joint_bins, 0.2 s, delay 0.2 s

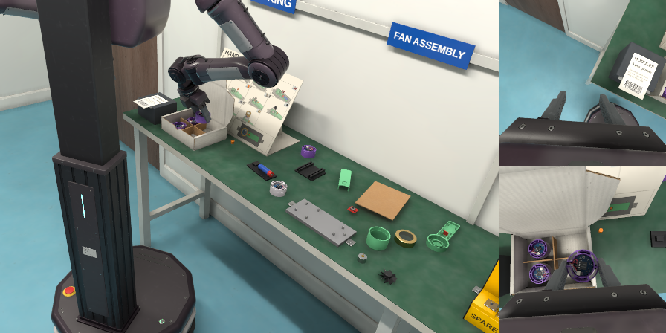R joints 15 43 -73 112 -3 -81 -72, 354 -142 120, 38 -24 -89, -50 -86 1, 52. L joints -8 60 -21 115 -45 -42 -95, 411 286 166, 37 -6 -93, -13 -99 1, 61. Torso joints 891. Base. Camera -996 -663 829, 82 20 -53, 29 -95 9

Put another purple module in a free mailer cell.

128 124 130 126 127 126 127 99 129 128 128 124 128 131 126 140 128 127 127 127
